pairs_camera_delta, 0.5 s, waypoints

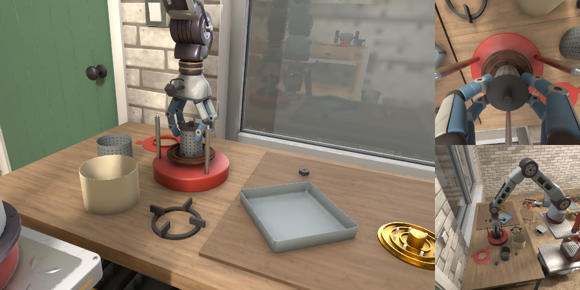R -67 -34 792, -4 92 39, -87 -22 45, 46, tips 18 -31 146, 18 31 147, -18 30 146, -18 -31 146. Camera 402, 4 -92 -39

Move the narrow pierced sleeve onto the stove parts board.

position x=+1 y=-12 z=-5 grip=-17 thumb thumb_x=+0 thumb_y=+13 thumb_z=-3 index index_x=+0 index_y=-18 index_z=-5 middle middle_x=+0 middle_y=-16 middle_z=-4 ring ring_x=+0 ring_y=+17 ring_z=-4
